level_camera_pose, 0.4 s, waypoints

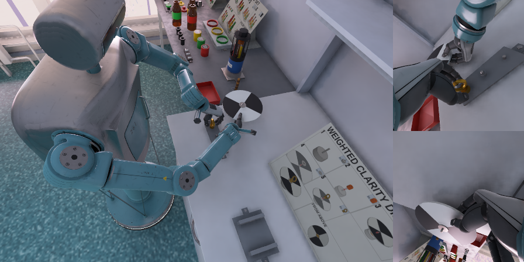R 250 774 611, 36 -1 93, 0 100 1, 0, tips 16 36 123, 21 49 124, 6 50 124. L 118 791 578, 0 100 0, -96 0 -28, 32, tips 15 -23 124, 21 -70 125, 4 -71 125. Base. Camera 825, 4 83 56, 100 -5 0
R563694403536499593500600501000t500500500i500500500m500500500 L530698394500600500404500472032t500500500i500500500m500500500 B500500500

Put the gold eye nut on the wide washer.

Rt504531485i497475485m499490494 L530701394500600500404500471017t500492500i500508500m500508500
